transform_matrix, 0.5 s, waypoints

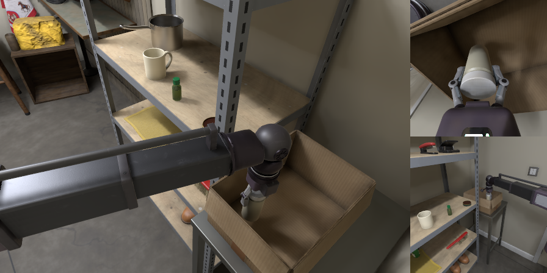R 763 341 143, -1 0 -100, 87 49 -1, 47. Camera 658 -52 711, -5 72 -69, 99 10 4
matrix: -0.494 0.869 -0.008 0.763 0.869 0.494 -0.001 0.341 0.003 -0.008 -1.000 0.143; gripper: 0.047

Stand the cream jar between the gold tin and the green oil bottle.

matrix: -0.494 0.869 -0.008 0.763 0.869 0.494 -0.001 0.340 0.003 -0.007 -1.000 0.251; gripper: 0.038
